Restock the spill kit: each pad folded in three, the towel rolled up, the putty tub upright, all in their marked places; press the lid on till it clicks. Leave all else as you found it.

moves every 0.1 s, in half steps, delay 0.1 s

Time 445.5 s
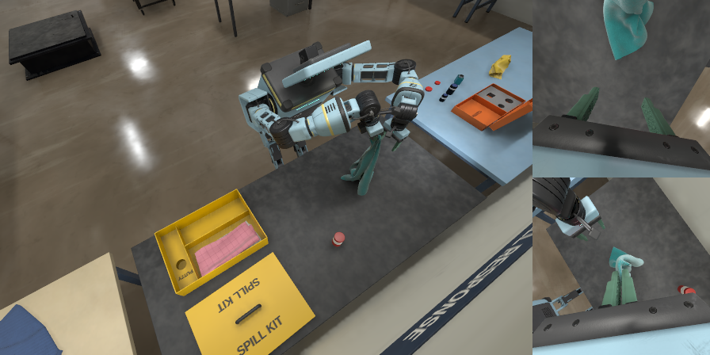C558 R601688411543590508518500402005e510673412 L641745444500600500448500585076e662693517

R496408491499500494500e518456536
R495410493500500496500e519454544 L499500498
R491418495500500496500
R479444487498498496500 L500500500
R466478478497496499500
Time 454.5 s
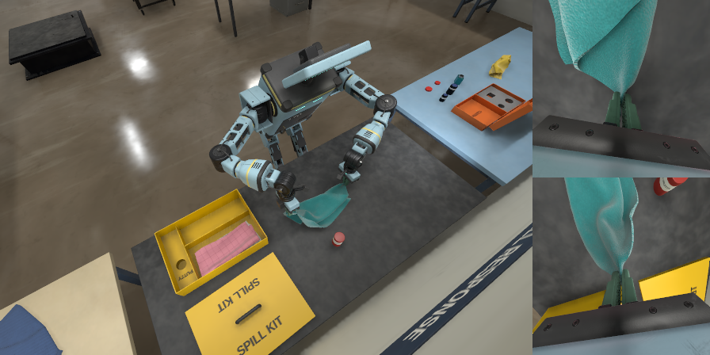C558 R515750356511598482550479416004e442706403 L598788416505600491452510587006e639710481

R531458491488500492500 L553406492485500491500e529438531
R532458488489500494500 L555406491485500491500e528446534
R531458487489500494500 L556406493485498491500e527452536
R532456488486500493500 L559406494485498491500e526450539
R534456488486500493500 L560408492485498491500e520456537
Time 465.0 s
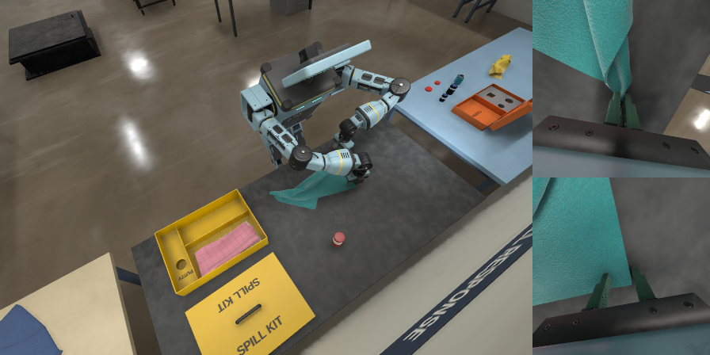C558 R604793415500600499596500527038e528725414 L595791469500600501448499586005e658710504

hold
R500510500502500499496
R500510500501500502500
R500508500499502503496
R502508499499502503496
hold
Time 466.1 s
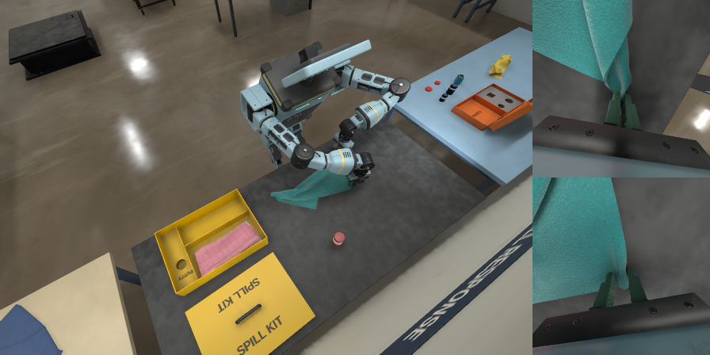C558 R604793415495600498596505526023e531725416 L595791469500600501448499586005e658710504

R499508503
R500508504499500498496
hold
R501508506502500499496
hold
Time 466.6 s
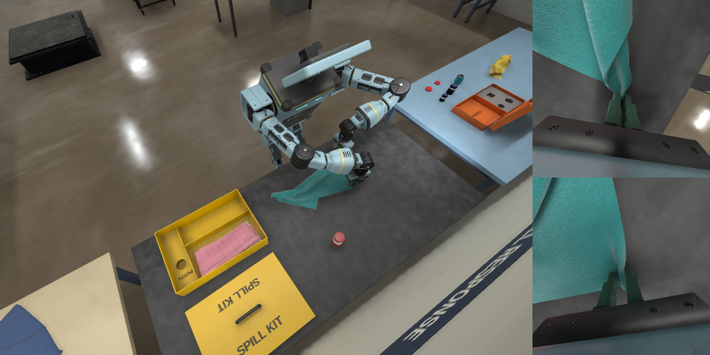C558 R604793415496600497596505527012e530725416 L595791469500600501448499586005e658710504

R500508504502502499497
hold
R501508502502500499497
hold
hold
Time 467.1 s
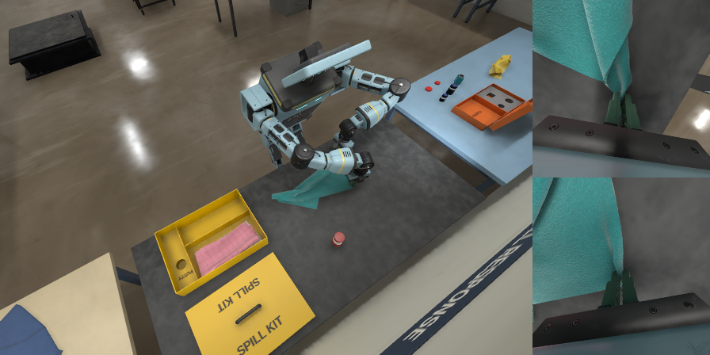C558 R604793415496600498596505527006e530725416 L595791469500600501448499586005e658710504

hold
R494488492499508494497 L510484483495500498500
R488466481496516486500 L520464465489500494500
R483444470491522480500 L526450454484500489500
R481432467490526476500 L529444446482500488500
R480426465491526474500 L532438443479500487500
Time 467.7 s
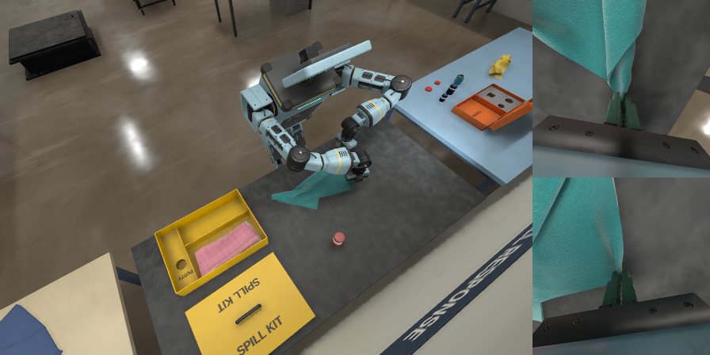C558 R601784411506600493599495515004e520720407 L600783461505600492449510585005e658703505

R480428465492526475505 L534436442479500487500e494458502
R480424463492526477500e446460471 L535432439482500488500e497456503
R479420461493524479500e447456477 L535428435482500488500e493460505
R480416459491522480500e449460483 L538422431482500488500e492460508
R478422459492522482500e450468485 L538422431482500488500e493464503
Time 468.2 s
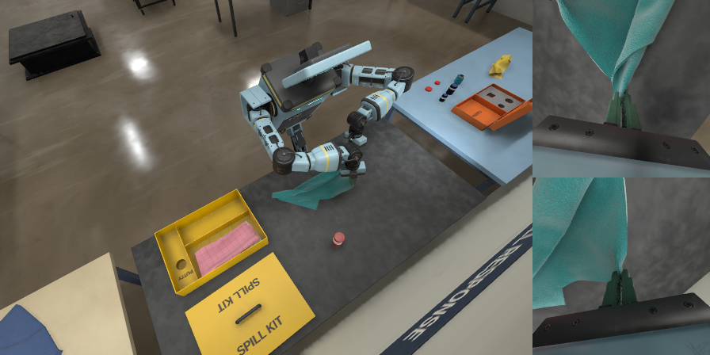C558 R596763401526595481596473493004e504710400 L609764444516595474451530582005e657692507

R478420459492520482500e453468488 L538420431483500490500e493468503
R478416459493522479500e452468490 L538418431483500490500e489468500
R475418458493522479500e455470491 L538420431483500490500e487470495
R475418458491522480500e458470494 L538420431482500488500e486472493
R477420458492520482500e462472497 L536418432482500488500e486474493
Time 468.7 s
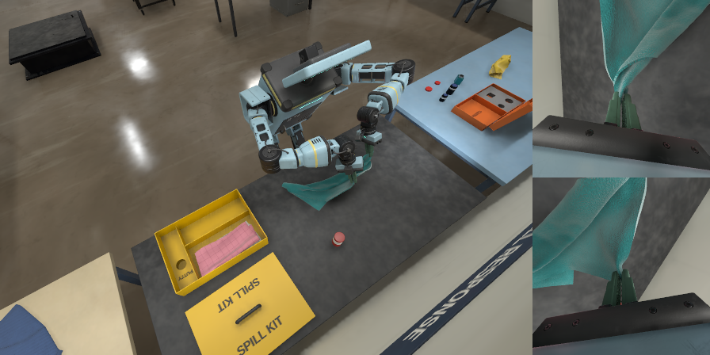C558 R589741390538587468586454477004e491701397 L620742426524588460455547576005e654684506

R480416459492520482500e465472500 L536418432483500490500e482474488
R483416460491522480500e472470501 L535416435483500490500
R489410459491522480500 L535412439482500488500
R498404460491522480500 L531404445482500488500
R507402462494520481500 L528402453483500490500
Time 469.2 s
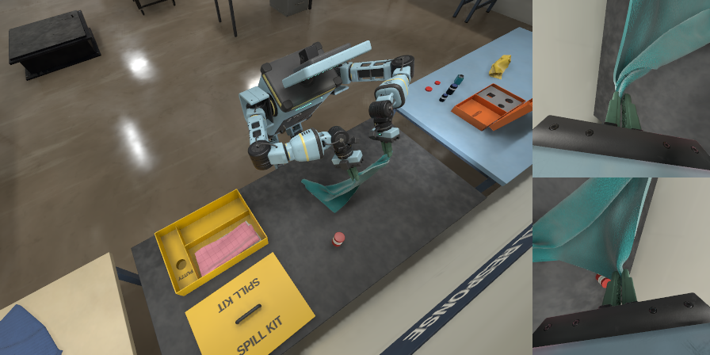C558 R585717379545576454570438466004e485693398 L630718408533578447460562567005e649677503

R517400464492520482500 L524398459483500490500e479468496
R522398464492520482500 L524398464483500490500e477466497
R524396464491520480500 L522394464483500490500e475468493
R523396462491520480500 L522396464483500492500e474472490
R523394462492520482500 L521396463483500490500e470472487
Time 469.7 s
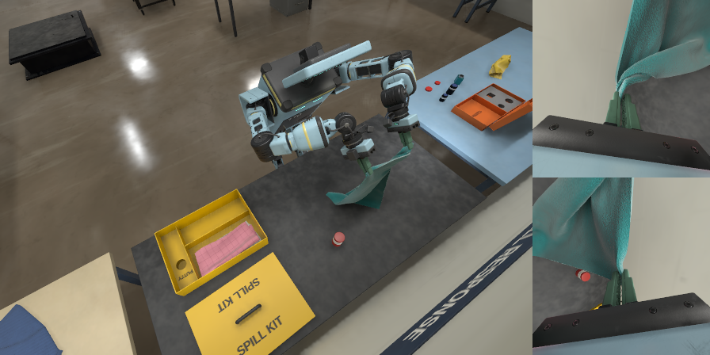C558 R590689369548564440550424459004e493682402 L636690397539567436466575557005e643669501

R522398464492520482500 L521398463484500489500e467476484
R522396464491520480500 L519394463483500490500e463476481
R520402465492518482500 L518400466483500492500e463478479
R515422474494514485500 L516424476488500492500e469484483
R509452485494510492500 L511452484491500495500e480490489
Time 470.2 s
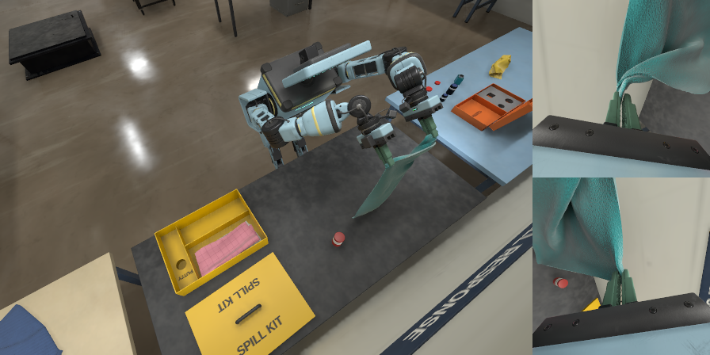C558 R595661359546553428530415457004e505671411 L642663388544554428472584546005e633663496

R505480491496506495500 L505480491
hold
L499502498499500498500
L500500500
hold
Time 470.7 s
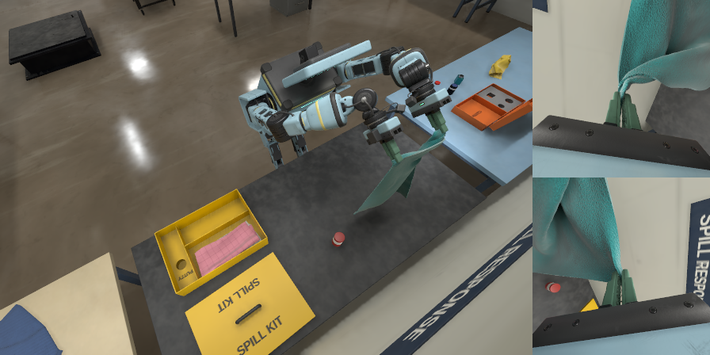C558 R596657358545550426525413457004e507670412 L643659386545551427474586544005e631662495

hold
hold
hold
hold
hold
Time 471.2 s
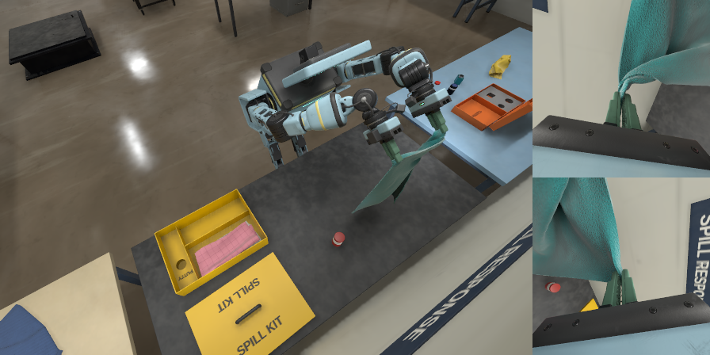C558 R596657358545550426526413457004e507670412 L643659386545551427474586544005e631662495

hold
hold
hold
hold
hold
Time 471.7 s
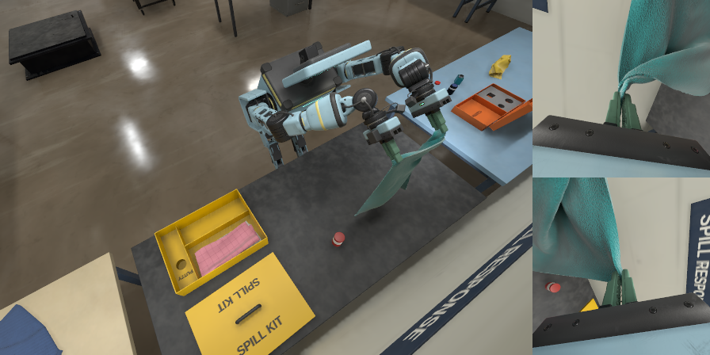C558 R596657358545550426526413457004e506670412 L643659386545551427474586544005e632662495

hold
hold
hold
hold
hold
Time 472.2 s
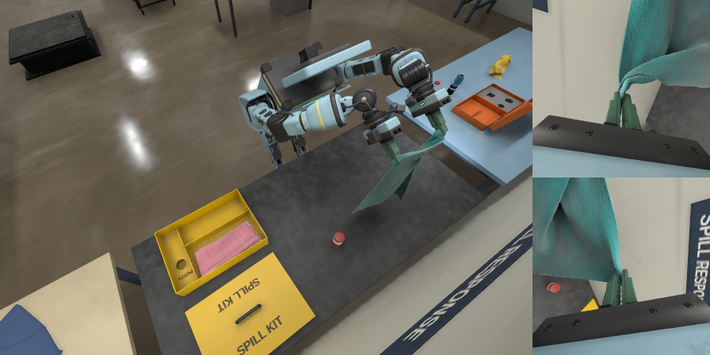C558 R596657358545550426526413457004e506670412 L643659386545551427474586544005e632662495

hold
hold
hold
hold
hold
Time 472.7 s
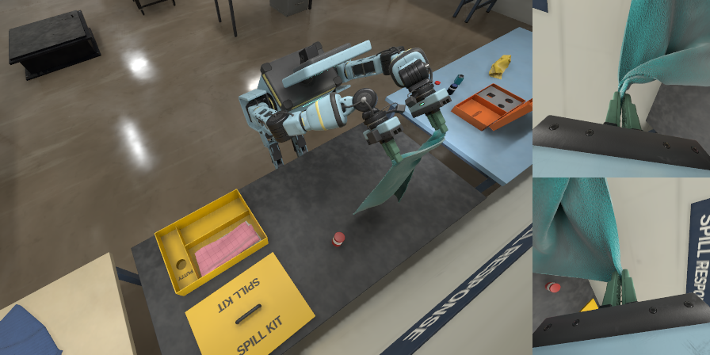C558 R596657358545550426526413457004e507670412 L643659386545551427474586544005e631662495

hold
hold
hold
hold
hold
